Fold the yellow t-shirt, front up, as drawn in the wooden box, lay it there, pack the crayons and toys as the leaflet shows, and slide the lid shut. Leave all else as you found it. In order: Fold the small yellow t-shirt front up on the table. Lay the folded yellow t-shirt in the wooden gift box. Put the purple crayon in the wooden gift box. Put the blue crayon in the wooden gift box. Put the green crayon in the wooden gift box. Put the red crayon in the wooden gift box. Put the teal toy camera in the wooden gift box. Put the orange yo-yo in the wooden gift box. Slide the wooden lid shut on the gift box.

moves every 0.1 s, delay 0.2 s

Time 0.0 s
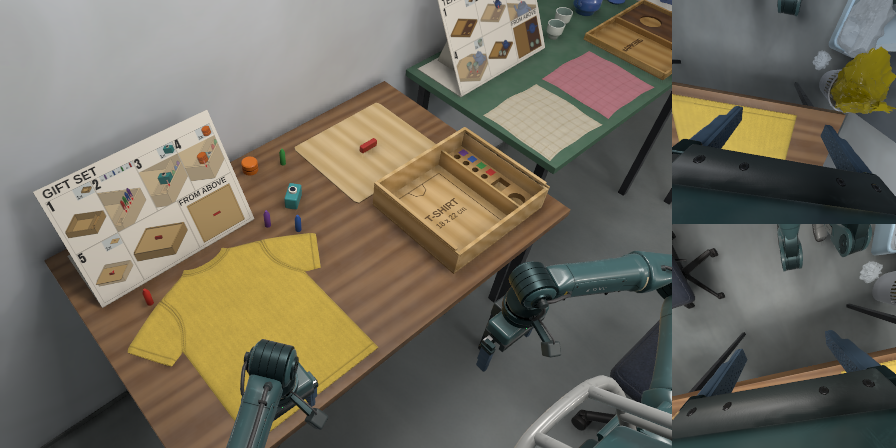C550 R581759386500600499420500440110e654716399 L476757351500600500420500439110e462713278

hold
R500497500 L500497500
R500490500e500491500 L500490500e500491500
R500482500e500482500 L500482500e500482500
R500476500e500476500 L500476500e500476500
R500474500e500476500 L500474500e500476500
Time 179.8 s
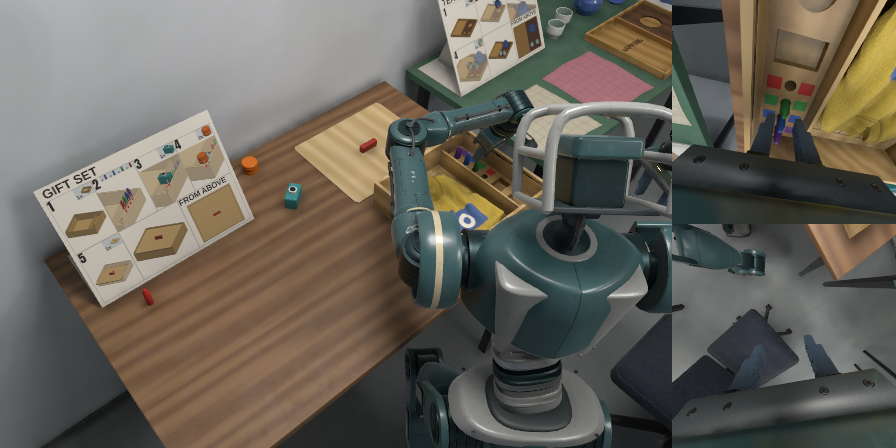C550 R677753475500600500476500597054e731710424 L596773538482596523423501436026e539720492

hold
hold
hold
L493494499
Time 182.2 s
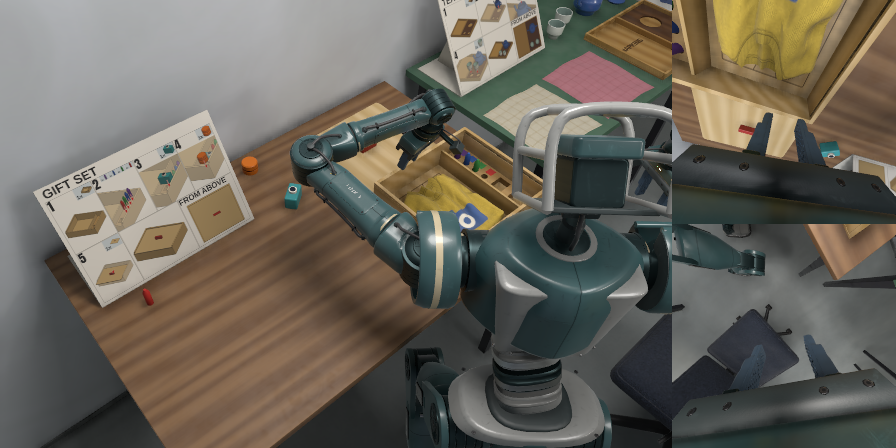C550 R677753475500600500476500597054e731710424 L541758514480596520431501427032e488714471

L456500476499497500500
L455501476500497501500
L455501475500496501500
L455501474499496500500
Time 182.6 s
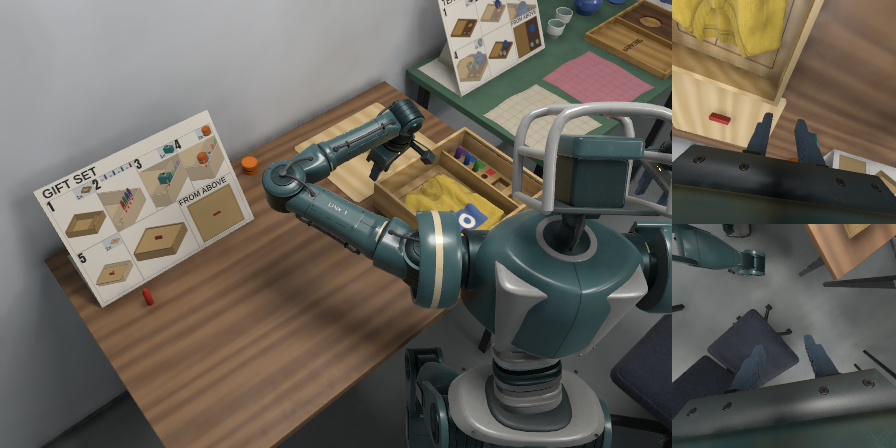C550 R677753475500600500476500597054e731710424 L524758505480596519434501425032e475717455

L455501474499496500500
L454502474499497500500
L453502474500497500500
L453501473500496500500
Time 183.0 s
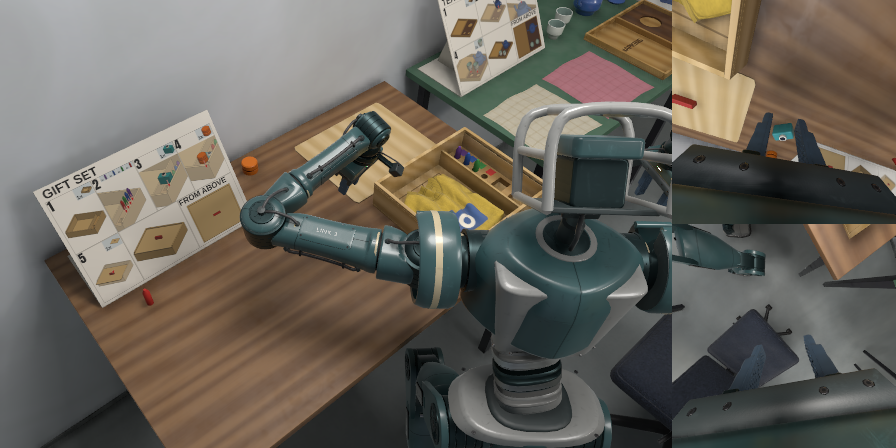C550 R677753475500600500476500597054e731710424 L505759494479596517438501421032e466720434

L453501473499496501500
L454502474499497501500e503509453
L453502474499497500503e506511457
L454502474500496500500e507511459
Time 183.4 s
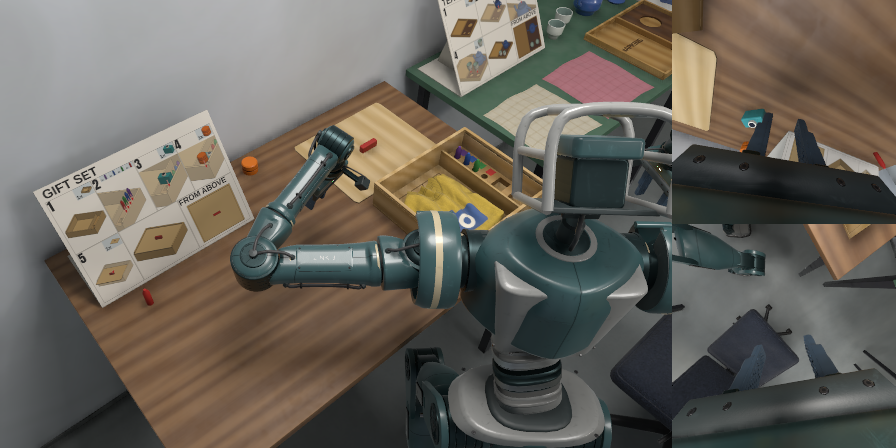C550 R677753475500600500476500597054e731710424 L485760483478596516442500418032e463723412

L454502474500496500500e509508463
L455502474499496500500
L456501476499497500500
L457503476499497501500
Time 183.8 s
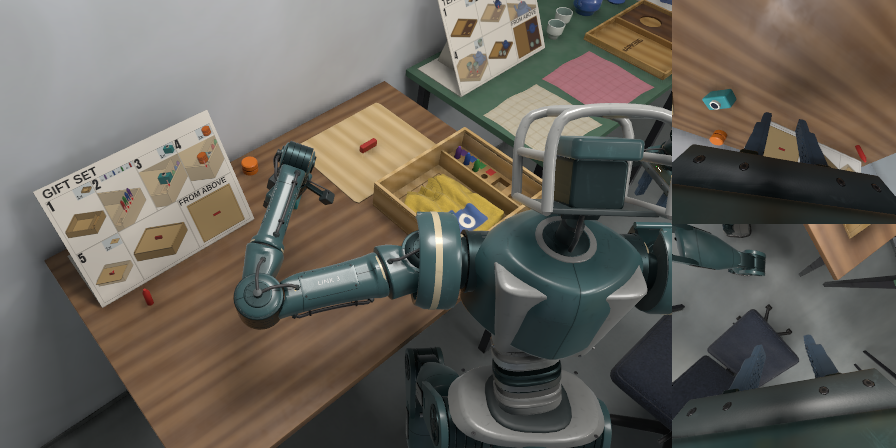C550 R677753475500600500476500597054e731711424 L466761472479597515446501416035e466727394

L457503476500497501500
L458502477500497500500e507504485
L459502478500497500500e506506488
L460503479500497500500
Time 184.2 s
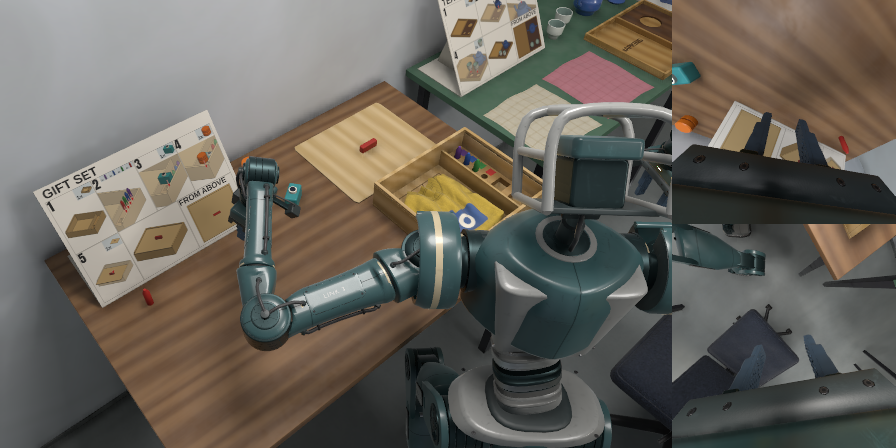C550 R677753475500600500476500597054e731710424 L446762461478597513450501413035e470729382

L461503479499496500500
L463503480
L465503482500497501500
L466502483500497501500
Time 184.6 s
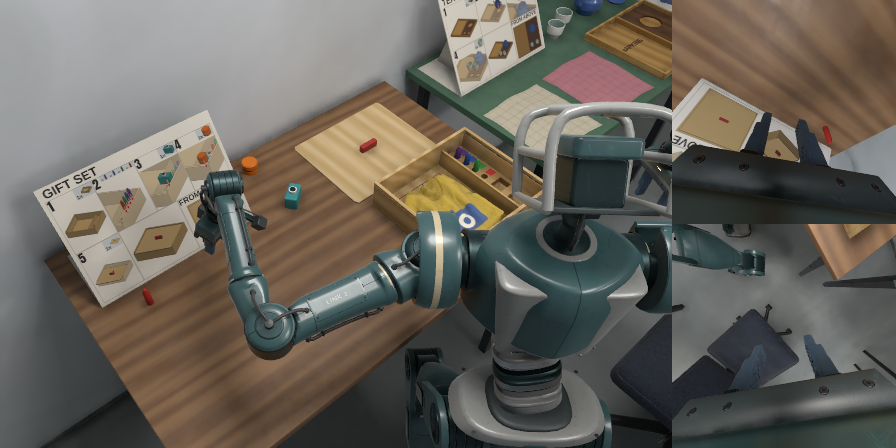C550 R677753475500600500476500597054e731710424 L432763453478597512454500411035e472729380

L467502484500497500500e498501504
L468503485500498500500e497502506
L470504486500498500500
L472505487
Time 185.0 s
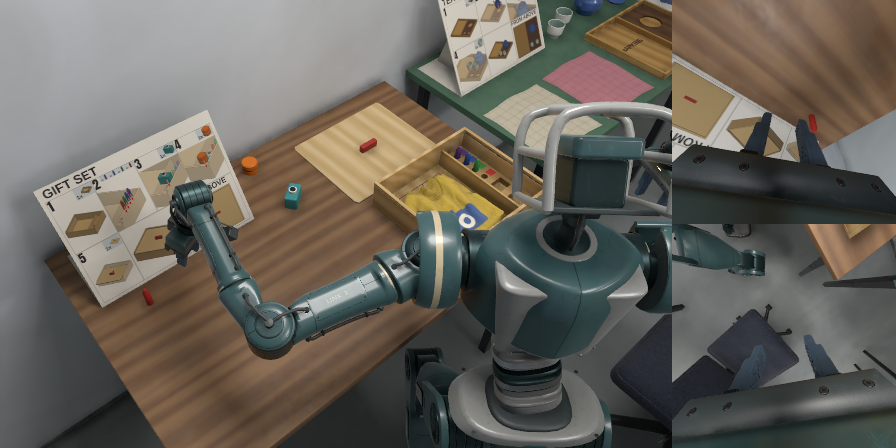C550 R677753475500600500476500597054e731710424 L418765446478597511457501410035e472729380

L474507488
L475511489
L476513489
L477513491
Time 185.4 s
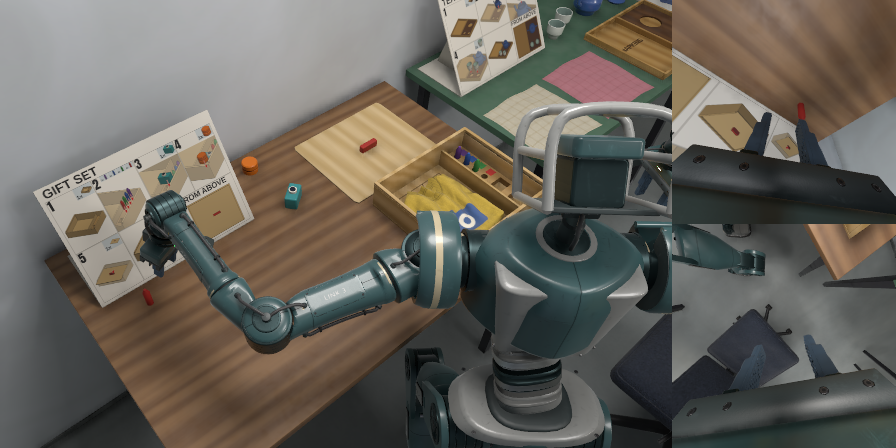C550 R677753475500600500476500597054e731710424 L405768440478597511458501409035e470728383

L479513492
L480512492
L483511493
L490507496
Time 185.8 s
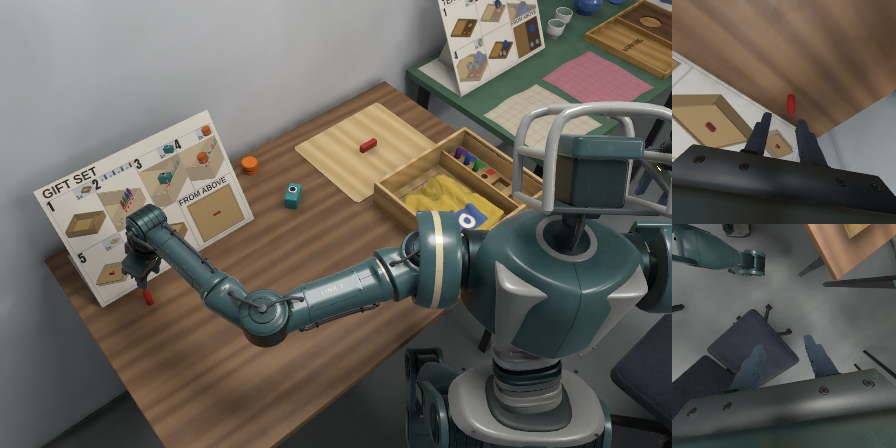C550 R677753475500600500476500597054e731710424 L397773437478597511459501409035e469728386

hold
L500499500
hold
hold
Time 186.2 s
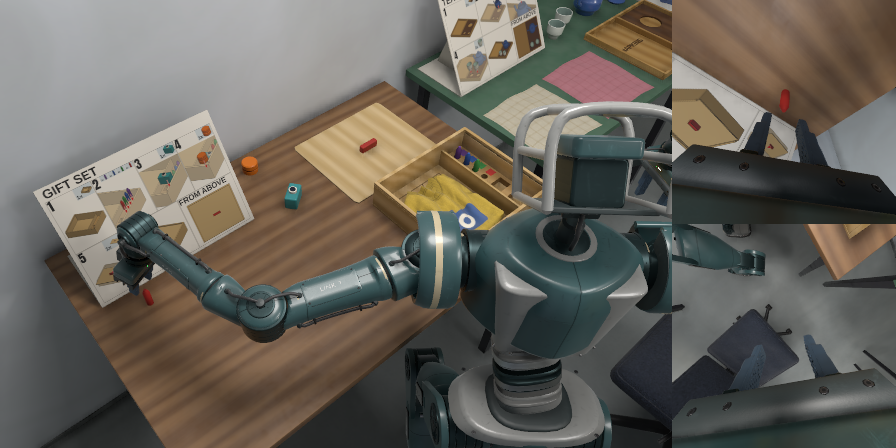C550 R677753475500600500476500597054e731710424 L393775435478597511459501409035e468728388

hold
L500505500
L501509500
L502513500
L503515500
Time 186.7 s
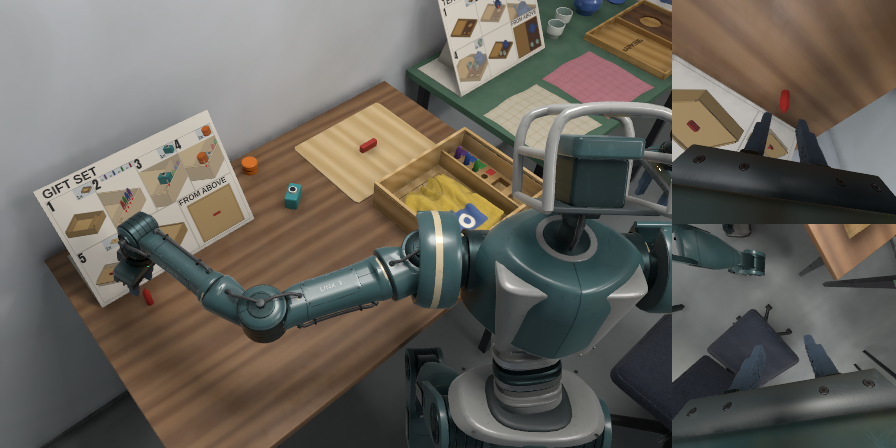C550 R677753475500600500476500597054e731710424 L393776435477597511459500409035e468728388

L502516499
L502516499e500506499
L502514500e501507499
L502511500
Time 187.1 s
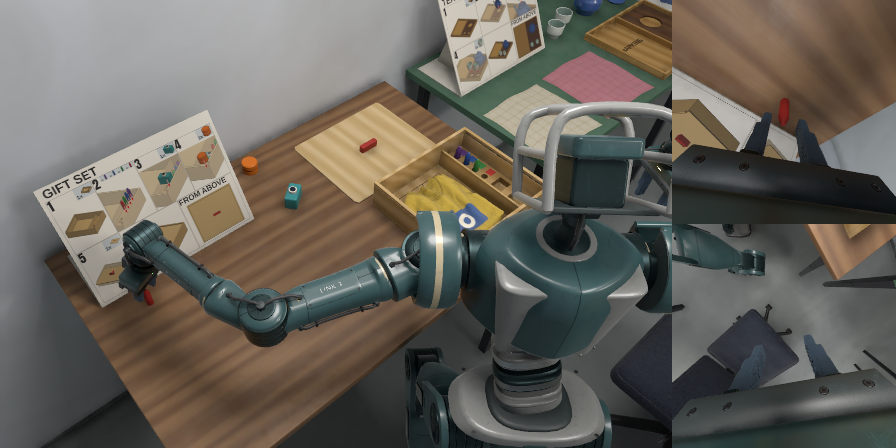C550 R677753475500600500476500597054e731710424 L394783435477597511459500409035e469730387

L501506500
hold
hold
L500500500500500500496
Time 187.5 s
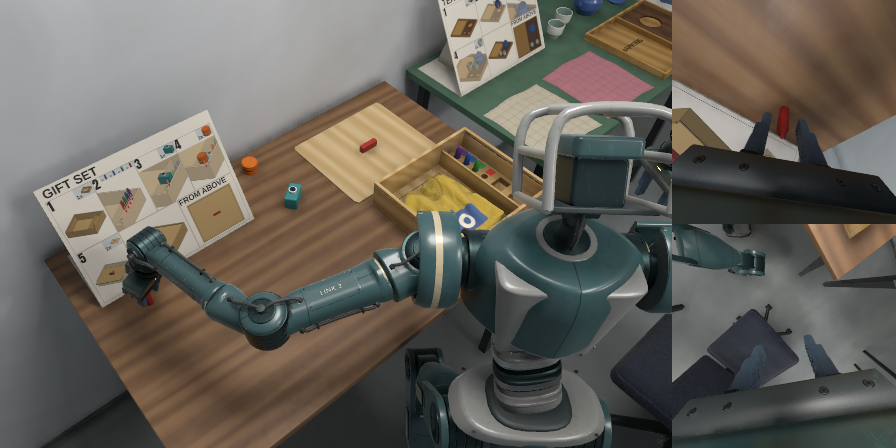C550 R677753475500600500476500597054e731710424 L395787435477597511459500409035e469732387

hold
L500500500499500500496
hold
L500500500500500500496
hold
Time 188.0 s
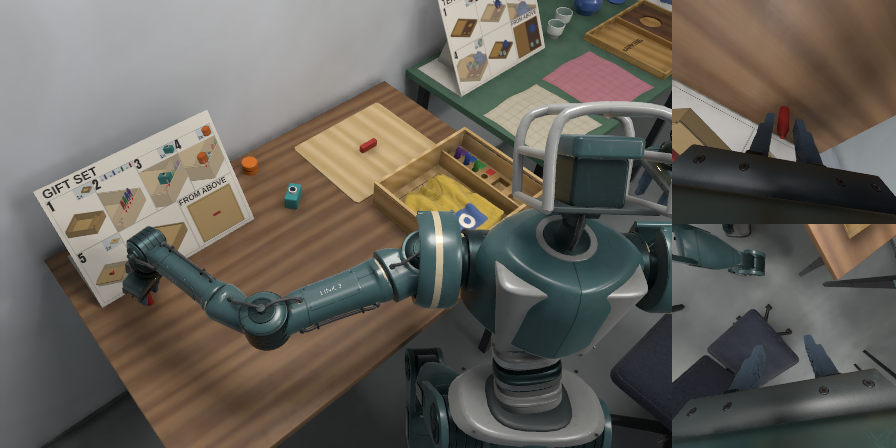C550 R677753475500600500476500597054e731710424 L395787435477597510459500409027e469732387

L500500500500500500496
hold
L500500500500500500496
hold
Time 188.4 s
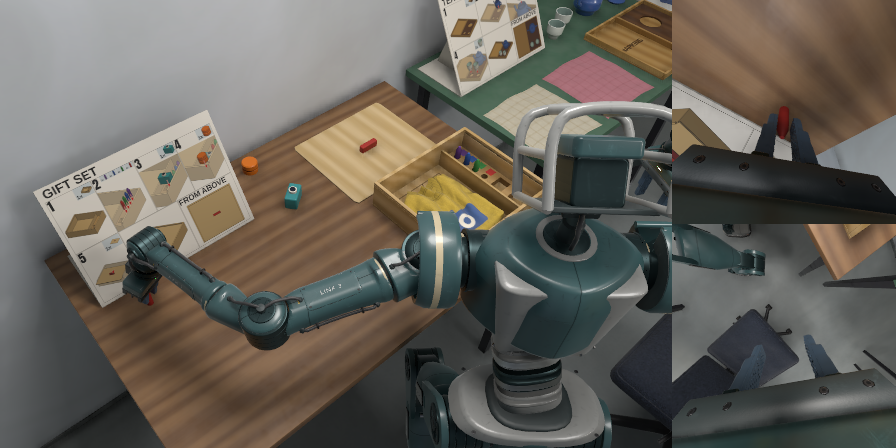C550 R677753475500600500476500597054e731710424 L395787435477597510459500409019e469732387

L500500500500500500496
hold
L500500500500500500496
L500500500500500500505
hold
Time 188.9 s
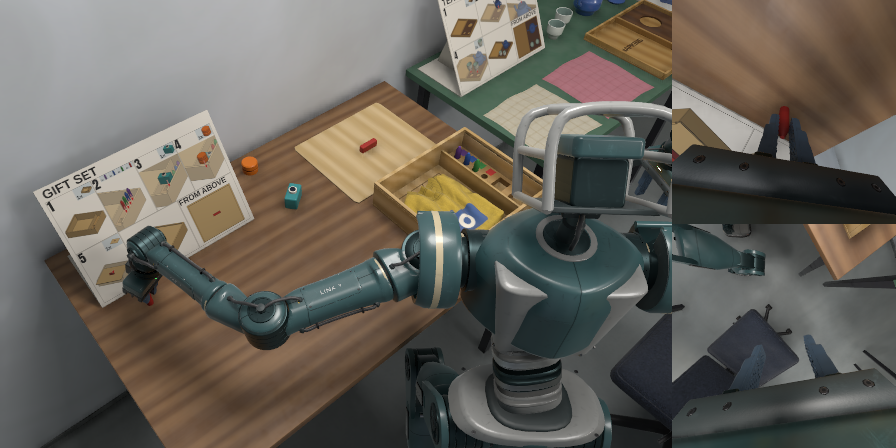C550 R677753475500600500476500597054e731710424 L395787435477597510459500409015e469732387

hold
L500491500
L500482500
L500477500
L500477500
L501477500
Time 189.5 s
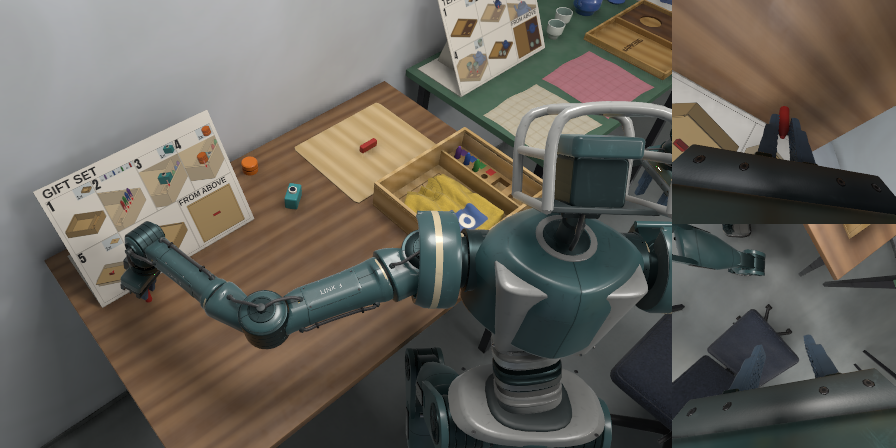C550 R677753475500600500476500597054e731710424 L395781435477597510459500409015e469730387

L502477501
L506476503500501500500
L511475505500502500500
L518474508500503500500
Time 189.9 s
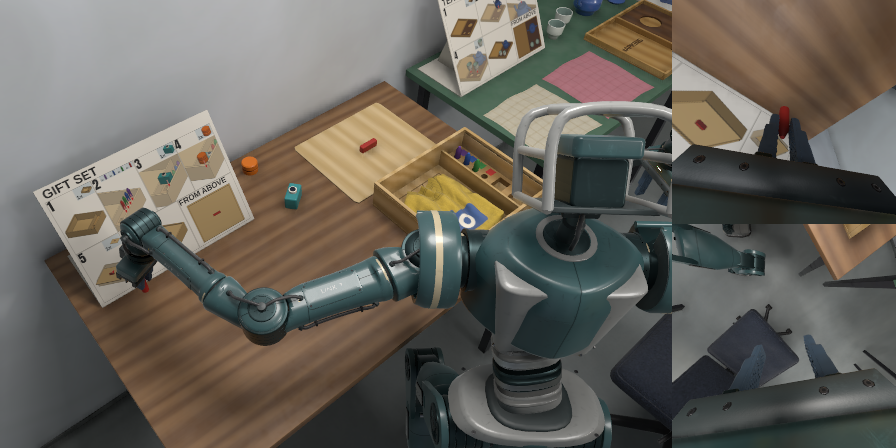C550 R677753475500600500476500597054e731710424 L395772435478597510459500409015e469728387

L523476511
L526482513500502500500
L527488513500502500500e504503492
L528493513500503500500e503506494
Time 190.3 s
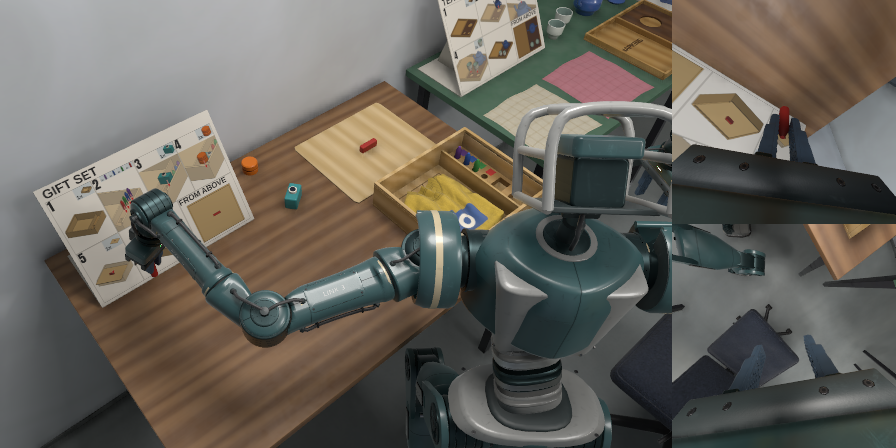C550 R677753475500600500476500597054e731710424 L403762439478597511456500410015e469727385

L528496513e503504494
L529498514500502499500
L530499514500502499500
L531499515500503500500
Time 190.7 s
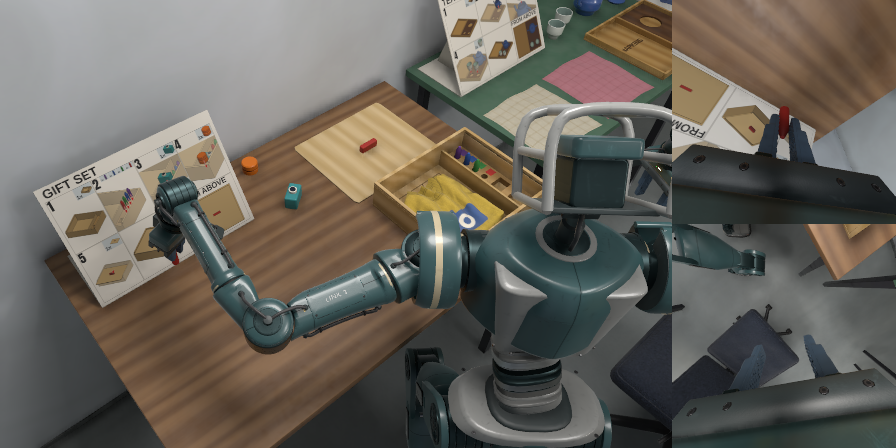C550 R677753475500600500476500597054e731710424 L415759444478597512453500412015e471728382

L533499515500503500500
L534499516500502499500
L535499517500502499500e499503503
L537499518500503499500
